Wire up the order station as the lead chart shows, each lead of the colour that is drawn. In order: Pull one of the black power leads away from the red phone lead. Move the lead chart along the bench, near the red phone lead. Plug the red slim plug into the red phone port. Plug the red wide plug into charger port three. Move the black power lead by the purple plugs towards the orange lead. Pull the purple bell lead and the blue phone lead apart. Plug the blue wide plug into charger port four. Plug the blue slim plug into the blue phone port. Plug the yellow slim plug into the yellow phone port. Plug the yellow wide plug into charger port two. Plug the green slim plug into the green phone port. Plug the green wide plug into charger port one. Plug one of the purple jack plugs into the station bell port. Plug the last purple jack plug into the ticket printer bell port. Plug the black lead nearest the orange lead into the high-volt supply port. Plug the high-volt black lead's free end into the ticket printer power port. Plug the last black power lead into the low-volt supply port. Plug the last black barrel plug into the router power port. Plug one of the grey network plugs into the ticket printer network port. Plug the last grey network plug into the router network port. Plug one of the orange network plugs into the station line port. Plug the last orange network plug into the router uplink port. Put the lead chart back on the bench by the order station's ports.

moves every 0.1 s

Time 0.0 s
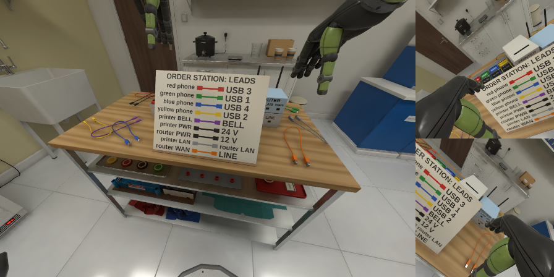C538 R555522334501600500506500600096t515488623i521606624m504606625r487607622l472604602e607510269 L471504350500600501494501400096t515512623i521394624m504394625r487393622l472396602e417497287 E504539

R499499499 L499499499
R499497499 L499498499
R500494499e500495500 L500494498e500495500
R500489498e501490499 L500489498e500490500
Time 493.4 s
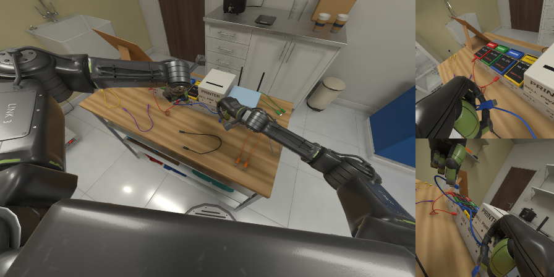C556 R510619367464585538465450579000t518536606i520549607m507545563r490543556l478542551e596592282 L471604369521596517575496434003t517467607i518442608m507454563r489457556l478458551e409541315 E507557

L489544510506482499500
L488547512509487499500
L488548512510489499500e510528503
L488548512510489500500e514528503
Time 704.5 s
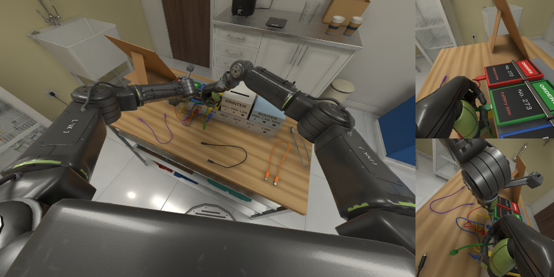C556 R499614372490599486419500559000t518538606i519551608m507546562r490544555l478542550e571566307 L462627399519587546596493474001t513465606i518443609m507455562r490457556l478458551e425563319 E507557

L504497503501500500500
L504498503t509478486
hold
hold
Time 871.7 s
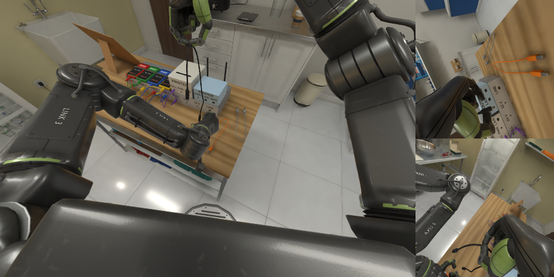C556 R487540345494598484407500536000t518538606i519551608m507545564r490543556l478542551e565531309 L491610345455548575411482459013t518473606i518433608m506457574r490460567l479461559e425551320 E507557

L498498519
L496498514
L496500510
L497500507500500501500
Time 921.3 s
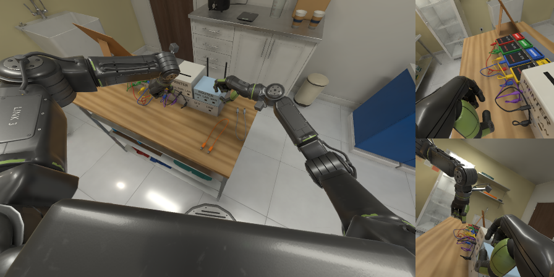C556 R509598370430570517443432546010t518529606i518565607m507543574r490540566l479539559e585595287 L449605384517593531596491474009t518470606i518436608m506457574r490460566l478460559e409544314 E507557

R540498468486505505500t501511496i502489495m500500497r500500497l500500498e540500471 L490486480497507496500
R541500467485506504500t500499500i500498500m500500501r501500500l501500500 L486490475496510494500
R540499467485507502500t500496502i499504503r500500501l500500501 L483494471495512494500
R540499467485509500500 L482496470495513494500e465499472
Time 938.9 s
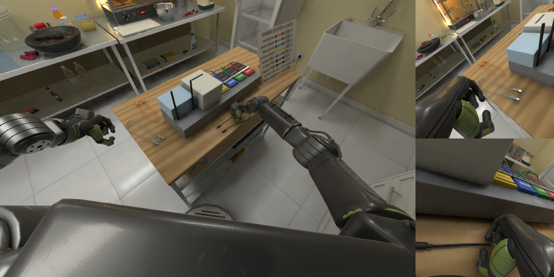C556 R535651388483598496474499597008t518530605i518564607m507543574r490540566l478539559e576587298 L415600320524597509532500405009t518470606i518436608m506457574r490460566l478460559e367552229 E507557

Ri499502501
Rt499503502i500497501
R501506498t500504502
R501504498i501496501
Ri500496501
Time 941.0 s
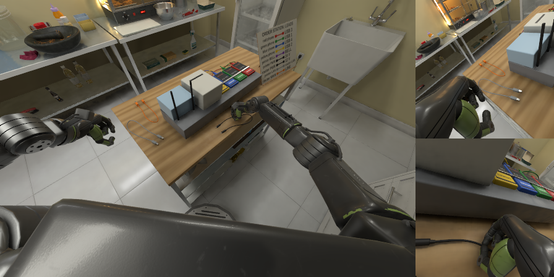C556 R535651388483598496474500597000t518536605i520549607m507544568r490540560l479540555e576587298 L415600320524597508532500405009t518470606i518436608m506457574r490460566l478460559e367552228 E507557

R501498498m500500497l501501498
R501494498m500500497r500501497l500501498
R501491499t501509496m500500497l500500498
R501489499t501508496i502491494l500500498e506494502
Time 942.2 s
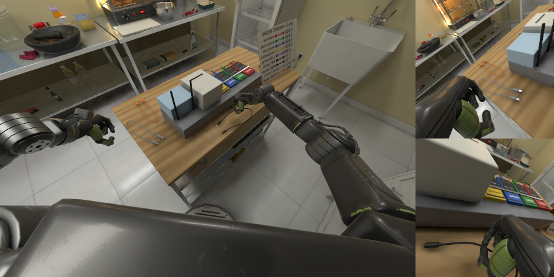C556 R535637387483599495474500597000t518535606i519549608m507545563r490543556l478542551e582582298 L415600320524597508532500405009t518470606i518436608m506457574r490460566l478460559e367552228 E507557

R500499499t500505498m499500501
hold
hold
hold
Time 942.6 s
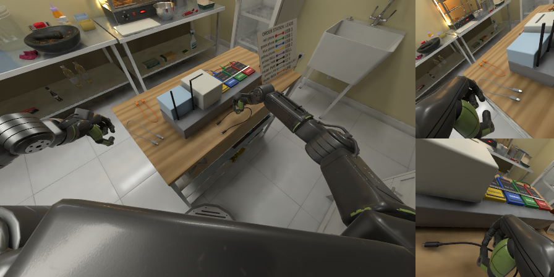C556 R535637387483598495474500597000t518535606i520549607m506545564r490543557l478542552e582581298 L415600320524597508532500405009t518470606i518436608m506457574r490460566l478460559e367552228 E507557

hold
hold
R500490497500499500500
R498481495500498500500
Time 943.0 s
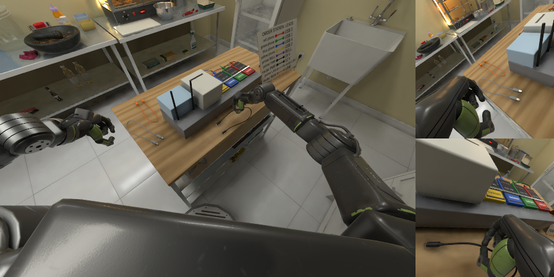C556 R535634387483599495473500596000t518535606i520549607m506545564r490543557l478542552e583581298 L415600320524597508532500405009t518470606i518436608m506457574r490460566l478460559e367552228 E507557

R497473494500497500500
R496468493500496500500
R495464492500495500500
R495462492500495500500e508484503
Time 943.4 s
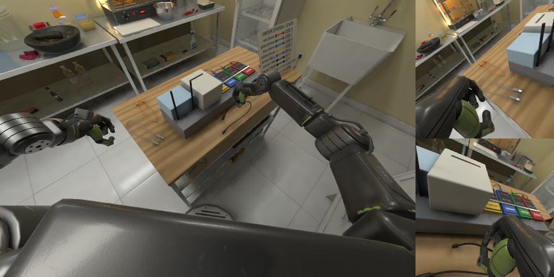C556 R532621384484599494467500595000t518535606i520549607m506545564r490543557l478542552e586577298 L415600320524597508532500405009t518470606i518436608m506457574r490460566l478460559e367552228 E507557

R494462492500495500500t500506497e507482503
R494462492500495501500
R494461491500495501500t500505498
R494462490500495500500
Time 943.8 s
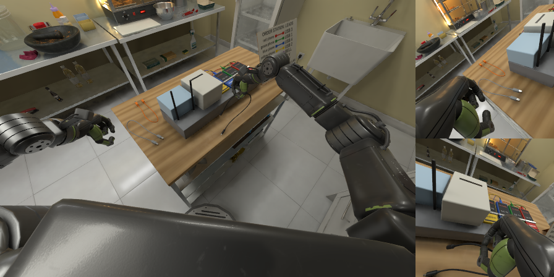C556 R529605381484599494461500592000t518535606i520549607m506545564r490543557l478542552e589570300 L415600320524597508532500405009t518470606i518436608m506457574r490460566l478460559e367552228 E507557

R492463487500494500500
R489464485500492500500
R487466482500491500500
R484468479500490500500
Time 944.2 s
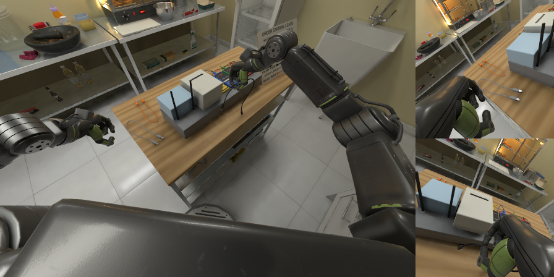C556 R524590374485599492450500587000t518535606i520549607m506545564r490543557l478542552e590564301 L415600320524597508532500405009t518470606i518436608m506457574r490460566l478460559e367552228 E507557

R483470477499490500500
R482471476499490500500
R481471475500489501500e498485504
R481472475500489501500e497485504
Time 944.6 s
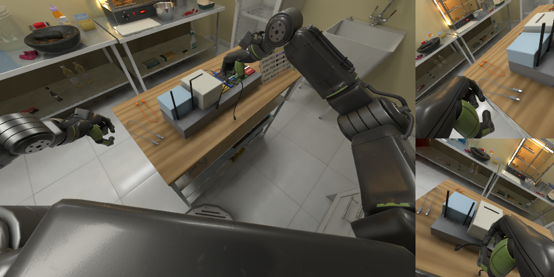C556 R516577364486599489437500578000t518535606i520549607m506545564r490543557l478542552e590558302 L415600320524597508532500405009t518470606i518436608m506457574r490460566l478460559e367552228 E507557

R482472476500489500500e493488505
R481472475500489500500m500500499e491488506
R481473475500489500500
R481472475500489500500
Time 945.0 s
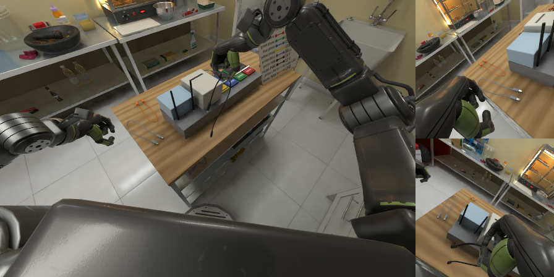C556 R507566353489599487425500566000t518535606i520549607m506545563r490543557l478542552e587553304 L415600320524597508532500405009t518470606i518436608m506457574r490460566l478460559e367552228 E507557

R481471475500489500500
R482472475499489500500m500500501
R481472475499489500500
R481473476500490501500
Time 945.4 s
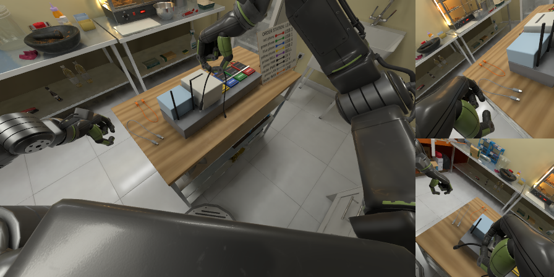C556 R499554343491599485415500553000t518535606i520549607m506545564r490543557l478542552e581547307 L415600320524597508532500405009t518470606i518436608m506457574r490460566l478460559e367552228 E507557

R482473476500490501500
R483473476500490500500
R485476478500491500500
R488481482500492500500
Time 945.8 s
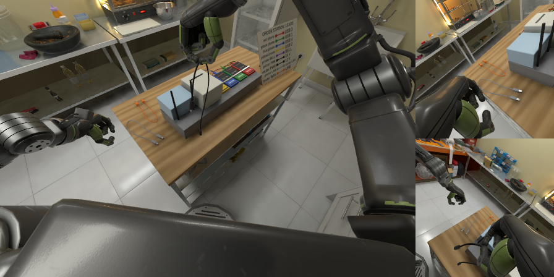C556 R492543334493599484409500541000t518535606i520549607m506545564r490543557l478542552e574540309 L415600320524597508532500405009t518470606i518436608m506457574r490460566l478460559e368552228 E507557

R491485487500494500500
R494489490500496500500
R498494494
R500497497
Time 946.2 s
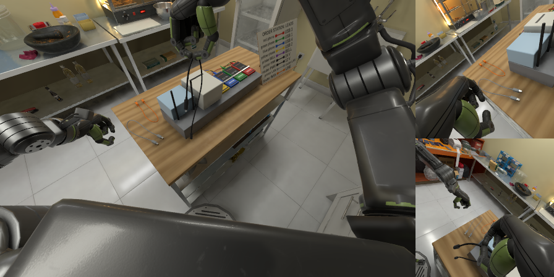C556 R489540331494599484407500536000t518535606i520549607m506545564r490543557l478542552e571537309 L415600320524597508532500405009t518470606i518436608m506457574r490460566l478460559e368552228 E507557

hold
hold
hold
hold
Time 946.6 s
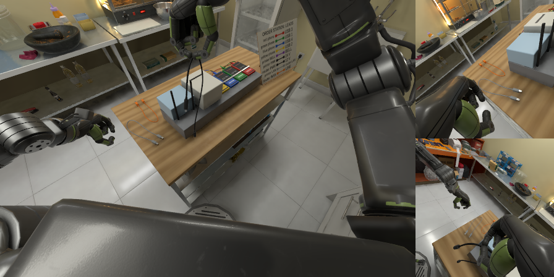C556 R489540331494599484407500536000t518535606i520549607m506545564r490543557l478542552e571537309 L415600320524597508532500405009t518470606i518436608m506457574r490460566l478460559e367552228 E507557

hold
hold
hold
hold
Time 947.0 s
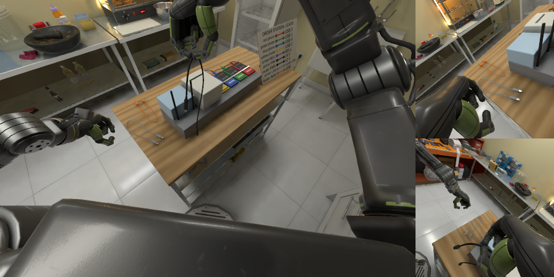C556 R489540331494599484407500536000t518535606i520549607m506545564r490543557l478542552e571537309 L415600320524597508532500405009t518470606i518436608m506457574r490460566l478460559e367552228 E507557

hold
hold
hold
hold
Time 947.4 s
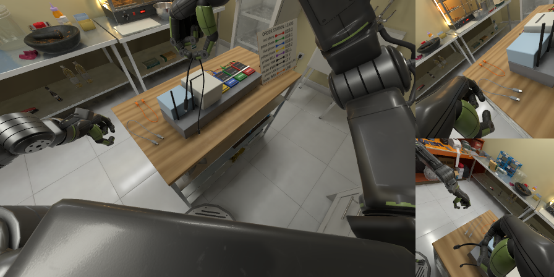C556 R489540331494599484407500536000t518535606i520549607m506545564r490543557l478542552e571537309 L415600320524597508532500405009t518470606i518436608m506457574r490460566l478460559e367552228 E507557

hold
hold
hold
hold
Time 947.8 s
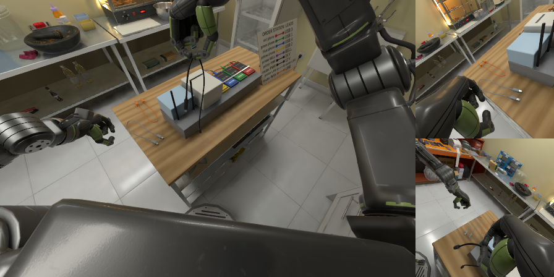C556 R489540331494599484407500536000t518535606i520549607m506545564r490543557l478542552e571537309 L415600320524597508532500405009t518470606i518436608m506457574r490460566l478460559e367552228 E507557

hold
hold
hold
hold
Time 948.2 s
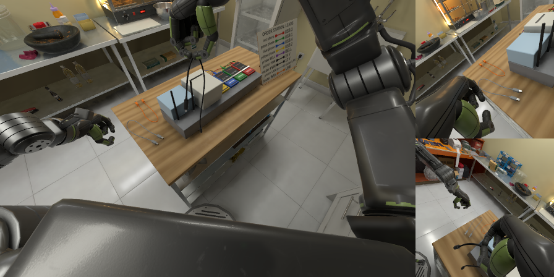C556 R489540331494599484407500536000t518535606i520549607m506545564r490543557l478542552e571537309 L415600320524597508532500405009t518470606i518436608m506457574r490460566l478460559e367552228 E507557

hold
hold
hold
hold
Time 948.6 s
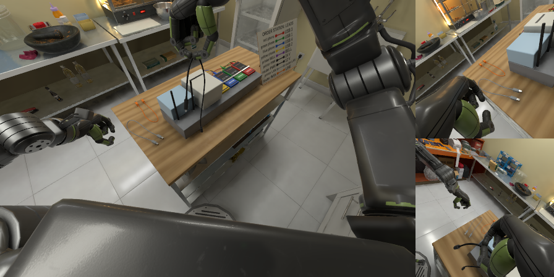C556 R489540331494599484407500536000t518535606i520549607m506545564r490543557l478542552e571537309 L415600320524597508532500405009t518470606i518436608m506457574r490460566l478460559e367552228 E507557

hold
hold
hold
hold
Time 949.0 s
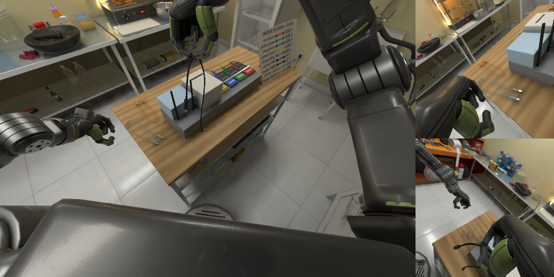C556 R489540331494599484407500536000t518535606i520549607m506545564r490543557l478542552e571537309 L415600320524597508532500405009t518470606i518436608m506457574r490460566l478460559e367552228 E507557

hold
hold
B499502498
B495509491
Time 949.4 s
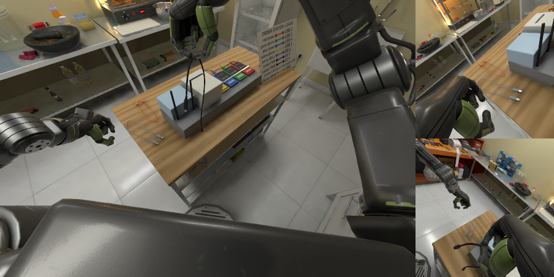C556 R489540331494599484407500536000t518535606i520549607m506545564r490543557l478542552e571537309 L415599320524597508532500405009t518470606i518436608m506457574r490460566l478460559e367552228 E507557

B488519479
R497499497500500500500 B482531467
B477541457
B474548450
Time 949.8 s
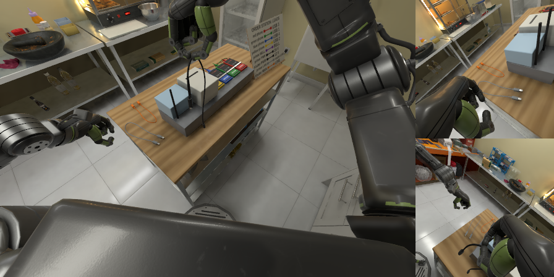C556 R488540330493598484407500536000t518535606i520549607m506545564r490543557l478542552e571537312 L414599319524597509532500405009t518470606i518436608m506457574r490460566l478460559e369552226 E507557

B471551446
B471552445
B472551447
B475546452
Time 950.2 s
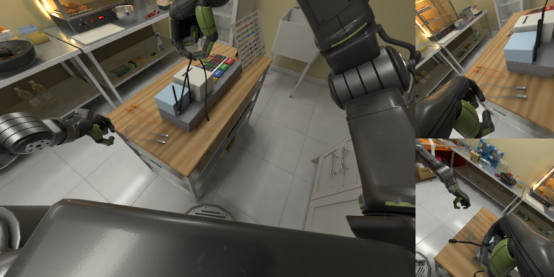C556 R489540331494599484407500536000t518535606i520549607m506545564r490543557l478542552e572537312 L415600320525597508532500405009t518470606i518436608m506457574r490460566l478460559e371552228 E507557

B479538460
R504499500 B484528470
B490517482
B497507492
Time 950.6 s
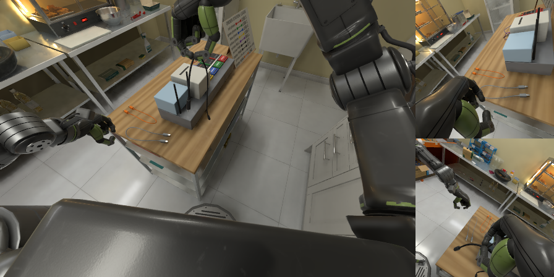C556 R490540331494599484407500536000t518535606i520549607m506545564r490543557l478542552e574538310 L416600320525597509532500405009t518470606i518436608m506457574r490460566l478460559e369552229 E507557

B499507493
B497516485
B494527474
B492537465
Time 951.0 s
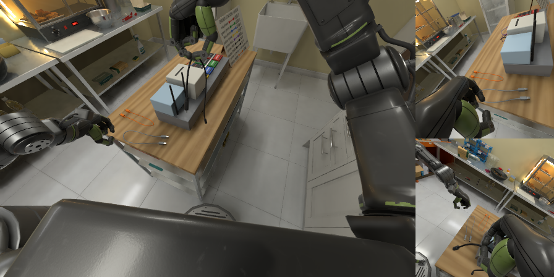C556 R488540330493598484407500537000t518535606i520549607m506545564r490543557l478542552e569537310 L414599319524597508532500405009t518470606i518436608m506457574r490460566l478460559e367552226 E507557

B490545459
B490549454
B490551451
B490552450
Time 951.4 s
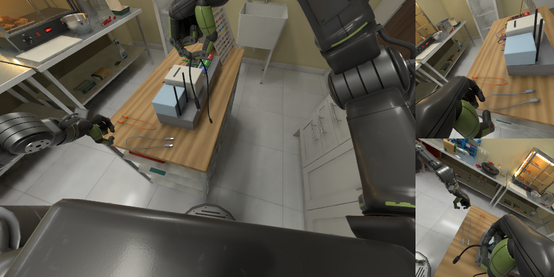C556 R489540331494599484407500536000t518535606i520549607m506545564r490543557l478542552e572537312 L415600320525597509532500405009t518470606i518436608m506457574r490460566l478460559e371552226 E507557

B491550452
B492545457
B492539463
B493530471
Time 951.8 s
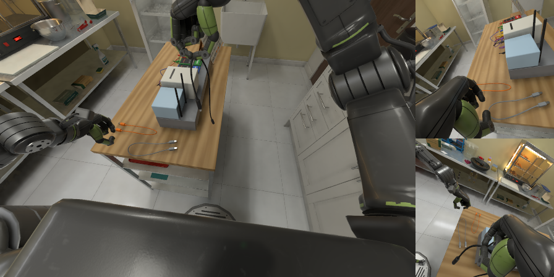C556 R490540331494598484407500536000t518535606i520549607m506545564r490543557l478542552e573537310 L416600320525597508532500405009t518470606i518436608m506457574r490460566l478460559e370552227 E507557

B495521480
B498510490
B500504498
B500505501
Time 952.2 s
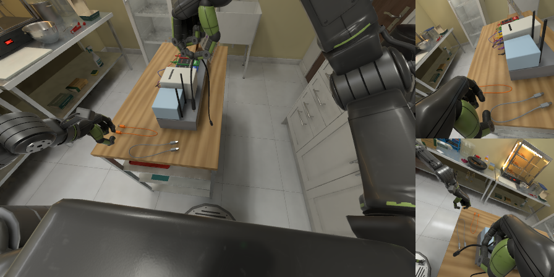C556 R490540331494598484407500536000t518535606i520549607m506545564r490543557l478542552e572538309 L416599320524597508532500405009t518470606i518436608m506457574r490460566l478460559e368552229 E507557

B500510501
B500515500
B500521500
B500526500
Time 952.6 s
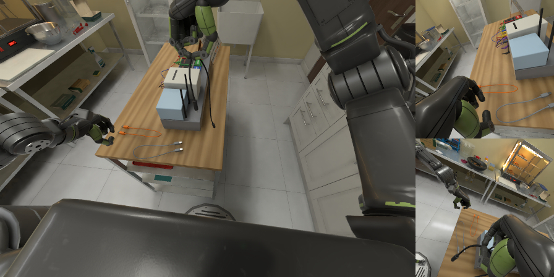C556 R489540331494598484407500536000t518535606i520549607m506545564r490543557l478542552e571537309 L414599320524597508532500405009t518470606i518436608m506457574r490460566l478460559e368552228 E507557

B500530500
B500534500
B500538500
B500542500
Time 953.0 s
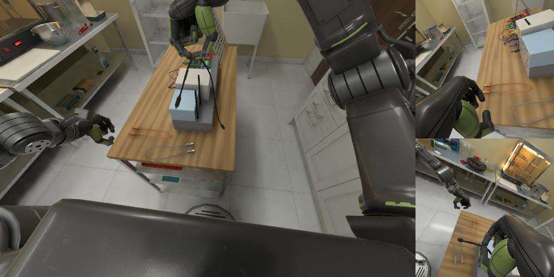C556 R489540331494598484407500536000t518535606i520549607m506545564r490543557l478542552e572537309 L415599320524597508532500405009t518470606i518436608m506457574r490460566l478460559e369552228 E507557

B500546500
B500549500
B500551500
B500553500
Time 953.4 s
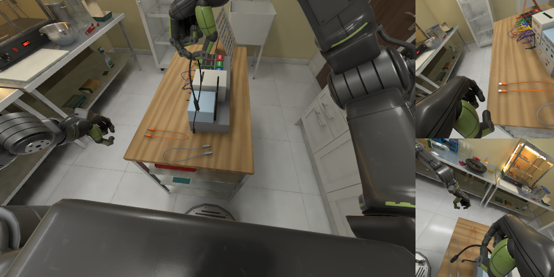C556 R489540331494598484407500536000t518535606i520549607m506545564r490543557l478542552e574537309 L415600320524597508532500405009t518470606i518436608m506457574r490460566l478460559e370552228 E507557

B500556500
B500558500
B500559500
B500560500
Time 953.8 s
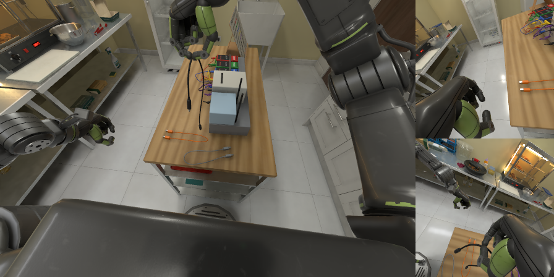C556 R489540331494598484407500536000t518535606i520549607m506545564r490543557l478542552e574537309 L415600320524597508532500405009t518470606i518436608m506457574r490460566l478460559e371552228 E507557

B500561500
B500560500
B500560500
B500559500
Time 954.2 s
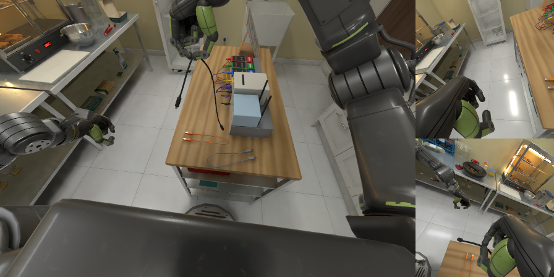C556 R489540331494598484407500536000t518535606i520549607m506545564r490543557l478542552e574537309 L415600320524597508532500405009t518470606i518436608m506457574r490460566l478460559e371552228 E507557

B500557500
B500555500
B500553500
B500551500
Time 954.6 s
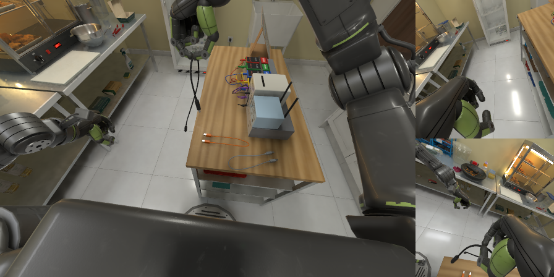C556 R489540331494598484407500536000t518535606i520549607m506545564r490543557l478542552e574537309 L415600320524597508532500405009t518470606i518436608m506457574r490460566l478460559e371552228 E507557

B500548500
B500545500
B500542500
B500538500
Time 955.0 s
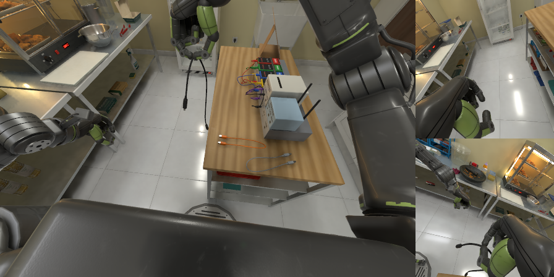C556 R489540331494598484407500536000t518535606i520549607m506545564r490543557l478542552e574537309 L415600320524597508532500405009t518470606i518436608m506457574r490460566l478460559e370552228 E507557

B500534500
B500529500
B500525500
B500520500
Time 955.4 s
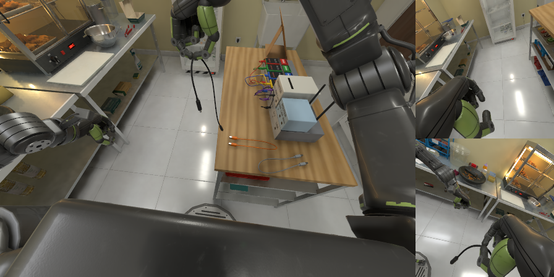C556 R490540331494598484407500536000t518535606i520549607m506545564r490543557l478542552e573537309 L416600320524597508532500405009t518470606i518436608m506457574r490460566l478460559e369552228 E507557

B500515500
B500510500
B500505500
B500503498
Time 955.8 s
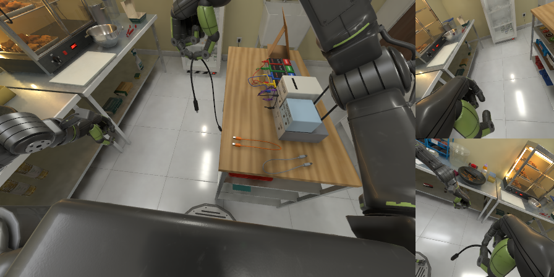C556 R490540331494598484407500536000t518535606i520549607m506545564r490543557l478542552e572538309 L416600320524597508532500405009t518470606i518436608m506457574r490460566l478460559e368552228 E507557

B500505492
B500509483
B501514474
B501520467
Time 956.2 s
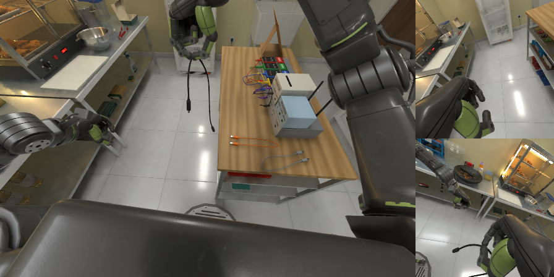C556 R489540331494598484407500536000t518535606i520549607m506545564r490543557l478542552e570537310 L414599320524597509532500405009t518470606i518436608m506457574r490460566l478460559e368552227 E507557

B501524459
B502528451
B503532445
B503536439
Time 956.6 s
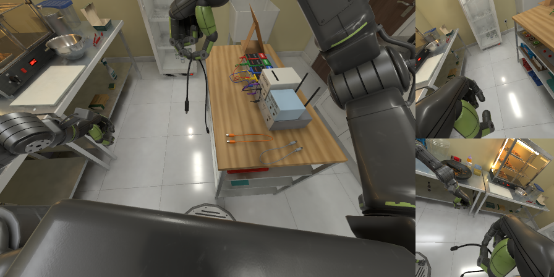C556 R489540331494598484407500536000t518535606i520549607m506545564r490543557l478542552e570537311 L415600320524597508532500405009t518470606i518436608m506457574r490460566l478460559e369552225 E507557

B503538433
B503541428
B504543425
B504545422
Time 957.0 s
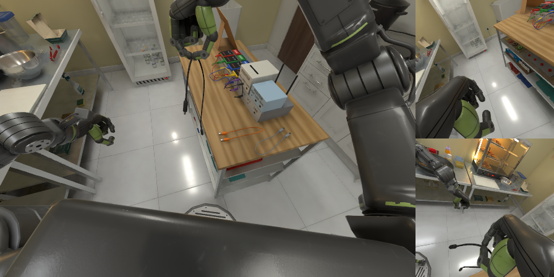C556 R489540331494599484407500536000t518535606i520549607m506545564r490543557l478542552e571537312 L415600320524597508532500405009t518470606i518436608m506457574r490460566l478460559e370552225 E507557

B504546420
B505547419
B505548418
B505547418
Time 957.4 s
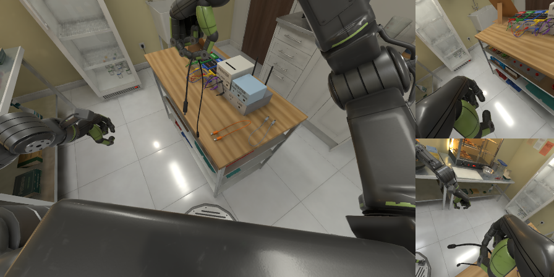C556 R489540331494598484407500537000t518535606i520549607m506545564r490543557l478542552e571537311 L415600320524597508532500405009t518470606i518436608m506457574r490460566l478460559e370552224 E507557

B504546420
B504545422
B504544425
B504541428
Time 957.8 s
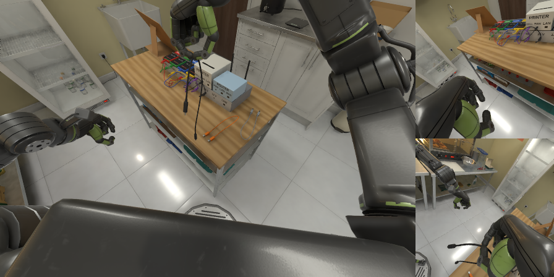C556 R489540331494598484407500536000t518535607i520549607m506545564r490543557l478542552e571538311 L415599320524597508532500405009t518470606i518436608m506457574r490460566l478460559e370552225 E507557

B503538433
B503535440
B502532445
B502528451
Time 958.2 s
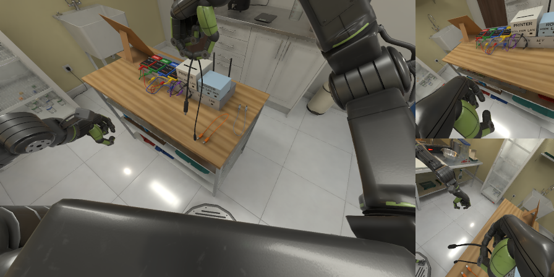C556 R489540331494598484407500536000t518535607i520549607m506545564r490543557l478542552e572537310 L415600320524597508532500405009t518470606i518436608m506457574r490460566l478460559e369552226 E507557

B502524459
B501519467
B500514475
B500510483
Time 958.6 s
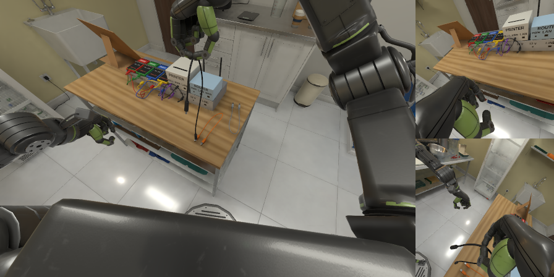C556 R489540330494598484407500536000t518535607i520549607m506545564r490543557l478542552e572538309 L416600320524597508532500405009t518470606i518436608m506457574r490460566l478460559e369552227 E507557

B500505491
hold
hold
hold
